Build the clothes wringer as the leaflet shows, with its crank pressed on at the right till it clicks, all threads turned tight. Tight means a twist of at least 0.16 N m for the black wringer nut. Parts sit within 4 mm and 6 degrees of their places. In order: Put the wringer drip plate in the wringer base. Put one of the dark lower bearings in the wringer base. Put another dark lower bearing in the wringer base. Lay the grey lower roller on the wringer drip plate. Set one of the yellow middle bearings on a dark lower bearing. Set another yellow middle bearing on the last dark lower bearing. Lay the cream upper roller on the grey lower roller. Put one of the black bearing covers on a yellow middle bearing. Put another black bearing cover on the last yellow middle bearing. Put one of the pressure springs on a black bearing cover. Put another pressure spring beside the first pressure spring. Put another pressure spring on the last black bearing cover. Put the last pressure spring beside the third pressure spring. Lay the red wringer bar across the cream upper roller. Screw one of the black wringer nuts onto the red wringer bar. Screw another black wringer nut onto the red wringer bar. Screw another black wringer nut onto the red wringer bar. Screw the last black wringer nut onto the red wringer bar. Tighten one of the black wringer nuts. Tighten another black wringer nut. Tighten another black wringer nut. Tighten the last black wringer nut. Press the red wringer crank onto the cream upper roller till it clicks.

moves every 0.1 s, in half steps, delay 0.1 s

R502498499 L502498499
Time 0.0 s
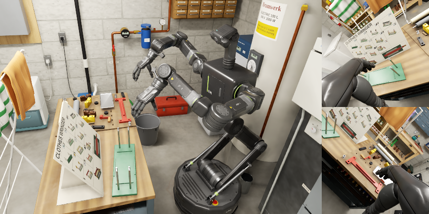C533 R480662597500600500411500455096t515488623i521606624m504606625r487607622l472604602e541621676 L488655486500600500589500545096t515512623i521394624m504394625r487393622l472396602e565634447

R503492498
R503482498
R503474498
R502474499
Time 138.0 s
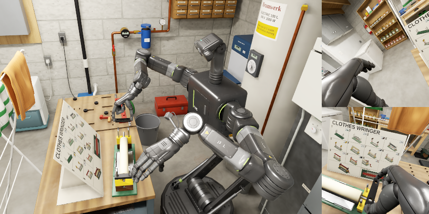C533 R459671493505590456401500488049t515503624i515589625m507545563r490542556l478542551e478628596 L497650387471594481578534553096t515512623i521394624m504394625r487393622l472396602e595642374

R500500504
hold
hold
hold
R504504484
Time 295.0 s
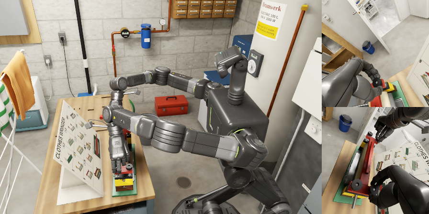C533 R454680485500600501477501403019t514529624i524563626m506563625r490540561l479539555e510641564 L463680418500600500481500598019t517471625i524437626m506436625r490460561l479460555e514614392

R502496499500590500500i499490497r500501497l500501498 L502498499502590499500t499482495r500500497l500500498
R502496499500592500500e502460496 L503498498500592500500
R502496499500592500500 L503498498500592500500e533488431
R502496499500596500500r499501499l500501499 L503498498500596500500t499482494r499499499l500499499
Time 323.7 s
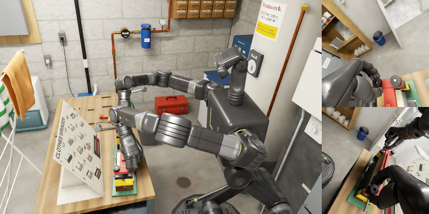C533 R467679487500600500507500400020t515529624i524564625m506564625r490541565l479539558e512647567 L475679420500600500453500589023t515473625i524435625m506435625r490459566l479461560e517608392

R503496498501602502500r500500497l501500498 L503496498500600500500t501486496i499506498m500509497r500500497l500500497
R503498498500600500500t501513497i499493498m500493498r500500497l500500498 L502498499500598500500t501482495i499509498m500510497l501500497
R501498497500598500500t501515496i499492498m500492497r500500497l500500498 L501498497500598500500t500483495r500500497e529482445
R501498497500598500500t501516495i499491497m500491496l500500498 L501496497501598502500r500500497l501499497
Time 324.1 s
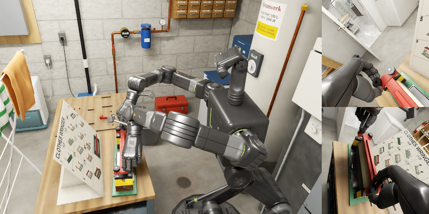C533 R467679487500600501444500417020t515530624i524564626m506565626r490541561l479540555e518644574 L476680420500600500518500598019t516471624i524436625m506437625r490459564l479461557e522603385

R501498497500598500500r500501497l500501498 L502498499501596502500i499507498
R501498497500606500500m500492497l500501498 L502498499500604500500r500500497l500500498e542504416
R502498499500616500500r500501498l500501498 L502498499500614500500r500500497l500500498
R502496499500618500500 L502498499500616500500e555526401
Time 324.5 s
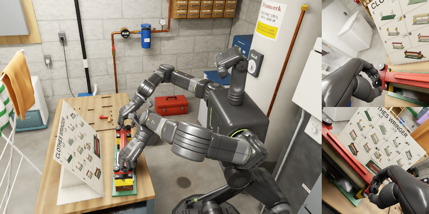C533 R467679487501600500404501473019t515530624i524563625m506564625r490541558l479541553e513641569 L475680420500600500578500562019t516471624i524437625m506437626r490459561l479460554e529602370

R502498499500614500500r499501498l500501499e448474410 L502498499500612500500r500499497l500499498
R502498499501604502500e460446412 L502496499500602500500
R502496499503592501500e473426418 L502496499503590501500
R503496501502584499500e485426429 L502498499503582501500r499499499l500499499
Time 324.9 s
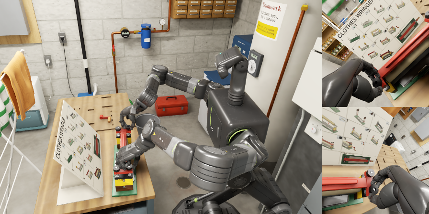C533 R467680487500600500414500550019t515530624i524564625m506564625r490542556l478542551e504634552 L476679420501600499599499488019t516471624i524437625m506437626r491459557l479460552e539608352

R503496501500580500500e492434432 L502498499500578500500e514522477
R503496501500578500500e497438434 L500496500500576500500e499562472
R503496501500576500500e503442435 L501496502500576500500m500509496r500499499e485592472
R503498501500578500500t501512497i499494499m500494498r500501500e505446436 L502498499502578499500t500487496i499505498m500506497e472606482
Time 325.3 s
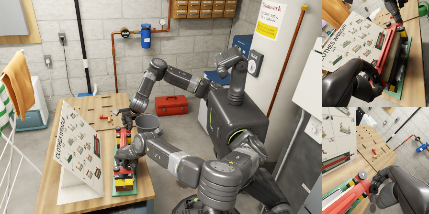C533 R467679487500600500455500589019t515530624i524564625m506564625r490542556l478542551e502620538 L475679420500600499577500436019t516471624i524437625m506437626r490458557l478459551e543616345

R503498501500586500500t500504499i500498499m500498499r500501500e509448431 L500498500501588497500t500496499i500502499m500502499e463604501
R504496502500596500500t500499500i500501500m500501500r500499500e504470437 L503496501501598497500t500501500i500499500m500499500r500501500e446604526
R503496501500578500500t500499500r500499500 L503496501501580497500t499502500m500499500
R503498501499538498500t500499500i499502500m500502500 L504498502502540496500t499503500i499499500m500499500
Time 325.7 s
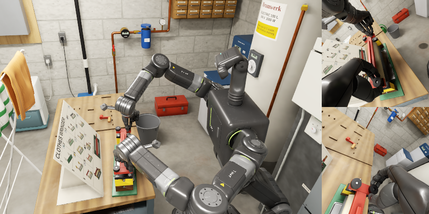C533 R467679487500600501515499599022t515528624i525565625m507565625r490543556l478542551e503611524 L475679420499600499526499404021t518471624i525435625m506436626r490458556l478459551e536637344

R504498502497484499500t500498500i500502500m500502500 L505496504501486497500t499503500i500499500m500498500
R505494501498438501500t500496500i500504500m500503500 L505494501500438500500t500504500i500498500m500496500
R505492501500410500500t500497500i500502500 L505494501500410500500t500502500
R503494501500404500500r500499502l500499501 L504494502500404500500t499501500m500497500r500501502l500501502
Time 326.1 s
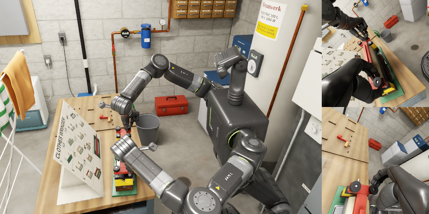C533 R467679487500600500513500599027t515526624i524568625m507568626r490542556l478542551e503610525 L475679420500600500528499404027t517475624i524433626m506433626r490458556l478459551e536639344

R499498503500408500500r500498503l500500503 L500496504500408500500r500501506l500501503
R499500503500410500500i500501500r500499506l500499504 L500498504500410500500l500501503
R501500502500410500500e521490562 L500498504500410500500m500500499l501502503e491462512
R501498502498412501500r500500503l501498505 L501498502500410500500i499499499r500500502l501502503
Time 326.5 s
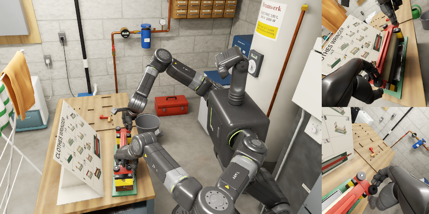C533 R467679487501600500448500585030t515524624i524569625m507570626r490540560l478541554e506607535 L476679420501600500581499442030t516476624i525431626m506430626r490460561l478460554e540634341

R502496503498406501500r500500502l501498503 L501496502500404500500i499499500r500500502l501502503e463464539
R502498503500394500500r500500502l501499503e536516597 L501498502500392500500t499500500r500500502l500500502
R502498503500388500500r500500502 L499498503500384500500r500500502l500500502
R502498503500388500500r500500502e543536598 L500496504498386501500r500500502
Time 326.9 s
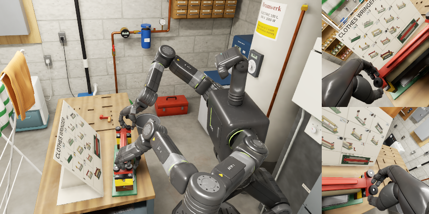C533 R467679487500600501403500523030t515524624i524570625m507570626r490540564l479539558e514609557 L476679420500600501598499517030t515476624i524430626m506430625r490460564l479462557e530625353

R501500502499392498500r500500502l500500501 L502498503497390499500
R501498502498402501500 L503498501499400498500l500499501e457456587
R500498500498414501500 L504500500499412498500e477430585
R502496499497418499500 L503496498500416500500e487426586
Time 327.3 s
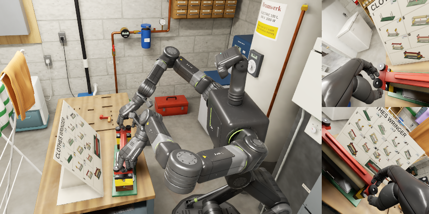C533 R467679487500600501409500458030t515524624i524570625m507570626r490540566l479539559e520615568 L475679420500600501567500574030t515476624i524430626m506430625r490460566l479462559e522621366

R502500499499420498500 L503500498500420500500e491442581
R501500497500420500500e488560512 L501500497500420500500e490458576
R501502497500420500500t500502500i500498500m500497500e476582503 L502502499500420500500t500499500i500503500m500501500e486484562
R500502500500412500500t500505500i500495500m500494500e464598487 L502502499500412500500t500496500i500506500m500504500
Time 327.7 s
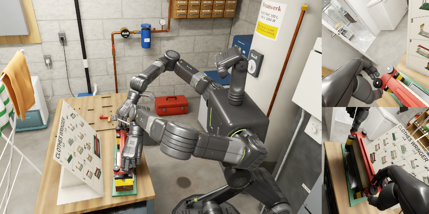C533 R467679487500600500446500416030t515524624i524570625m507570626r490540566l478539560e520624573 L476679420499600500515500599030t515476624i524430626m506430625r490460566l478461559e520608382

R502500499500398500500t500505500e456584466 L502500499502400499500i500506500e478522541
R503498498498414501500t500505500i500495500m500494500 L501498497502418499500t500496500i500506499m500504500e485514533
R502496496498454501500t500502500i499494500m500499499 L503498498500458500500t500496500i500501499m500504500
Rt500500499 L506498499t500496500m500499500
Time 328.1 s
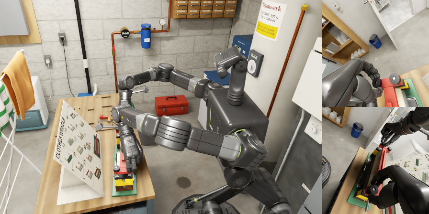C533 R466680487500600500507500400022t515528625i524565625m507564626r490540566l478539560e513639568 L475679420500600500453500588023t515472624i524436626m506434625r490460566l478461559e516610391

R506496499t499506498i499498499m500496498 Lt501497499i500503499m500502499
Rt500513497i499496498m499493498r500500497l500500498 L502498499500500500500t501490497i499507499m500504498r500500498l501500498
R502498499t501517495i499494497m499491497l501500497 L502498499t501484495i499510498m500507497r500500497
R502498499500506500500t501513497i499495499m500492498r500500497 L503498498500506500500t500489497i499507499m500505499l501500497
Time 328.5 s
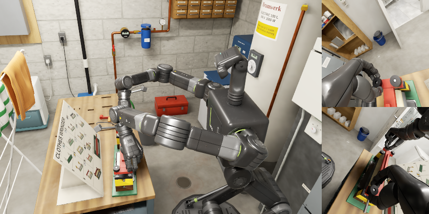C533 R467679487500600500512500401020t515528624i524563625m506564625r490540566l478539559e512640567 L475679420500600500449500586021t516471624i524436625m506435625r490460565l479461559e516610391

R502498499501540502500r500500497l501501497 L503498498500540500500r500500497
R502498499501576502500i499495499r500500497e535474537 L503498498500576500500m500504499r500500497l500500498
R502498499500594500500t501513496l501500498 L503498498500594500500l500500498
R502498499500594500500t501514496i499494498m499491497r500500497l500500498 L502498499502594499500t500489497r500500497l500499498
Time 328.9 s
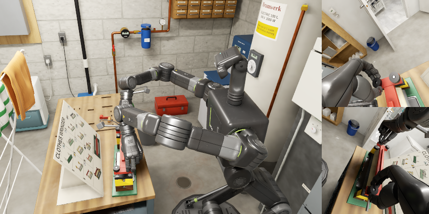C533 R467679487500600500477500403019t515529624i524563626m507564626r490540561l479540555e518635573 L476679420500600499482500598019t516471624i524437626m506436625r490460561l479461555e519606388

R502500499500588500500t502515496i499493498m499490496l500500498 L501500497502588499500t500487496i498507497l500499498e527480456
R502498499500588500500t502517495i499492497m499489495r500501497l500500498e504470500 L501498497501588502500t500485496i498508497m499505498r500499497l500499498
R502498499500590500500l500501498e496456486 L503498498501590502500t500484495i498508497l500499498
R502498499500592500500 L503498498500590500500m500505498r500499498l500499498
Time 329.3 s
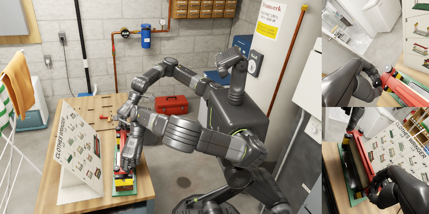C533 R467679487500600500424500435019t515530624i524563625m506563626r490540558l479540553e519629573 L475680420500600500544500590019t516471624i524437625m506436625r490459558l479460553e525603377

R502498499500600500500m500490496r500501499 L501498497500598500500
R502498499500608500500e454468432 L501498497500606500500r499499499l500499499e547518408
R501498497502612499500r500501499l500501499 L502498496500610500500
R501498497502612499500 L502498496500610500500e556534407
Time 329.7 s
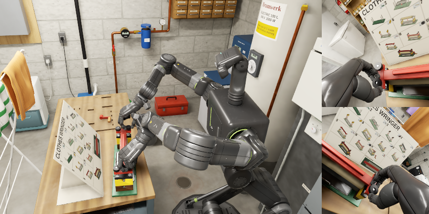C533 R467680487500600500400500491019t516530624i524563625m507563625r490541557l478541552e514624565 L476680420501600500588500547019t516471624i523437625m506436625r490459557l478459551e531605365

R502496499500606500500 L501498497503604501500r500499499
R502496499501594502500t501517495r499502499e465486416 L501498497503592501500
R502498499500586500500e480466421 L501498497503584501500
R503498501500580500500e494446424 L500498500500578500500
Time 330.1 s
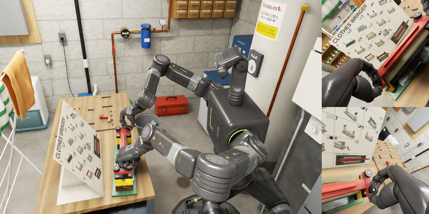C533 R467680487500600500421500561019t515529624i524563625m507563625r490542556l478542551e505620548 L476680420500600500597500475019t516470624i523437625m506436625r490458556l478458551e541612349

R503496501500578500500e501440422 L500496500502576499500t499485496r500499500
R503496501500576500500e502452426 L500496500502576499500e495566480
R503498501500576500500t502514496i499494498m499492497e498476436 L500498500502576499500t499487496i499508498m500505498e480592482
R503498501499584498500t501506499i499497500m500496499e498484436 L500498500500586500500t500495498i500503499m500502499e467604499
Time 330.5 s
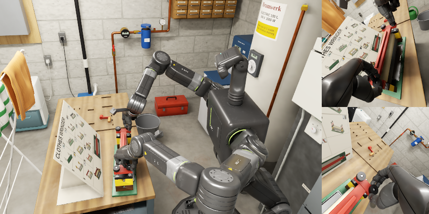C533 R467680487500600500472500596019t515529624i524563625m507563626r490543556l478542551e504609529 L476680420500600500565500424019t515470624i523437625m506436625r490457556l478458551e541626343

R503496501499596498500t500499500i500501500m500501500e495496442 L500498500500596500500t500501500i500499500m500499500r500501500e451604520
R503496501500584500500 L500498500502584499500t500501500m500499500e452578532
R503498501500546500500t500498500i500501500m500501500 L501498502502548499500t500502500i499499500m500498500
R504498502500496500500t500498500i500502500m500501500 L504496502500498500500t500502500i500499500m500498500
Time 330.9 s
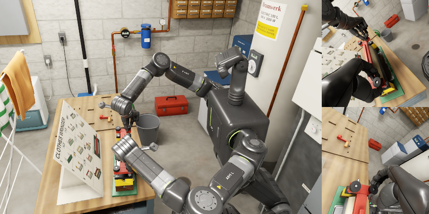C533 R466679487500600500526500597022t515528624i524565625m507565626r490543556l478542551e504608521 L475680420500600500516500401022t516472624i524434626m506435625r490458556l478458551e534640346

R505496501500444500500t500496500i500504500m500503500 L505494501499446498500t500503500i500498500m500497500
R503494501498412501500m500504499 L504494500499412498500
R503494501498404501500t500498500r500499502l500499501e519472540 L503494501500404500500t500501500
R502498503500408500500r500498506l501498505 L502496503501408502500i500499500r500500501l500501501
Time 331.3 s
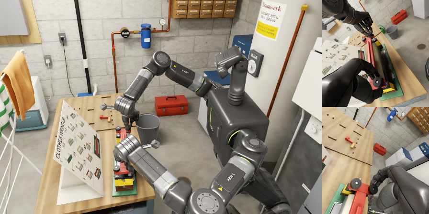C533 R467679486500600500499500600029t515525624i524568625m507568626r490543556l478542551e505606525 L476679419501600499541499409028t516475624i524432626m506432625r490458556l478458551e538639343

R499498503500410500500i499500500r500499504l500499504e515494559 L500498504501410502500e508466498
R499498503500410500500r501497504l501498504 L499498503500408500500r500501502e496456509
R501498502500410500500r500498504l501498503 L500498504500408500500r500502503l501501504
R502498503500408500500l501499503 L502496503500406500500t499501500m500499500r500503504l501501503
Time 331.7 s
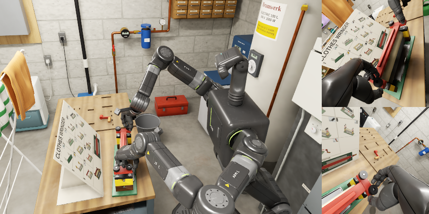C533 R467679486500600500438500578031t515524624i524569625m507570625r490541561l478540555e509604536 L476679419500600500588499453028t516475624i524431626m506432625r490458557l478459552e540631342

R501498502498396501500r500500502e532514595 L501498502500394500500r500501505e449468555
R503498501498386501500i500501500r500500502l500500502 L501498502500384500500r500500504l501502503
R504498502500386500500e543532601 L499496503500384500500i500499500r500499503
R502500503500390500500r500500502l500500501 L501498502500388500500r500499503l500501503
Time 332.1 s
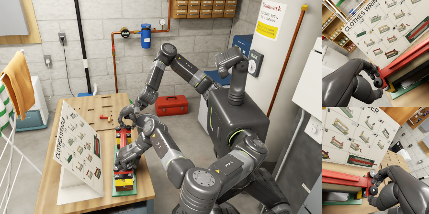C533 R467679486500600500401500517031t515524624i523569625m507570625r490540564l479539558e515606555 L476679420500600501597500523030t515476624i524431626m506431625r490460563l479460555e531625352

R501498502500402500500r500501501 L503498501499400498500r500500502e454460589
R501498502497412499500 L503500501499412498500e470438586
R502496499497420499500 L502496499497418499500r500500501l500500501e484428582
R500498500498422501500 L504500500499420498500e489438582
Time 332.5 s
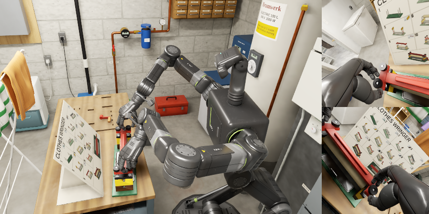C533 R467679487500600501414500448031t515524624i523570625m507570625r490540566l478539559e521614569 L475679420500600501558500581030t515476624i524430626m506431625r490460565l479461558e521617369

R499500498500422500500e487568517 L502498499500420500500e492452575
R500502500500420500500e476592510 L502502499500420500500e490474567
R502504499500414500500t500505500i500495500m500495500e465600493 L502502499500416500500t500496501i500506500m500504501
R502500499501404502500e457590472 L502500499500408500500
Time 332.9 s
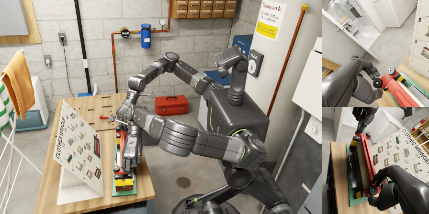C533 R467679487500600500454500411031t515524624i523570625m507570625r490540566l478539559e519627573 L476679420500600500505500600030t515476624i524430626m506431625r490460566l478461559e519608384

R503498498500408500500t500505500i500495500m500495500 L502498496500410500500t500495500i500506499m500504500e484518531
R502496496498440501500t500505500i500495500m500495500 L502498496500442500500t500494500i500507500m500506500
R505496497t500501500i500499500m500499500 Lt500499500i500501500
Rt501509498i500497499m499497499r500500499l501501499 Lt501494498i499502499m500503498
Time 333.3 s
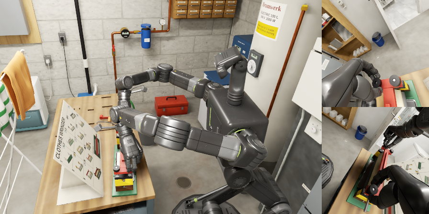C533 R466680487500600500511500401022t515528625i524565626m507565625r490540566l478539559e512639567 L475679420500600500450500586022t515472625i524437626m506434626r490460566l478461559e516610391

Rt502516495i499494498m499495497r500500497l501500497 Lt502487496i499504498m500504497r500500497l501499498
Rt503518494i499493497m499493496l501500497 Lt502481494i498508497m499507496
R501498497500524500500i499493498m500493497r500500497l501500497 L503498498500524500500l501499497
R501498497502564499500t503517495i499491498m500491497r500500497l501500497e528480530 L503498498500564500500t501485496r500500497e515478486
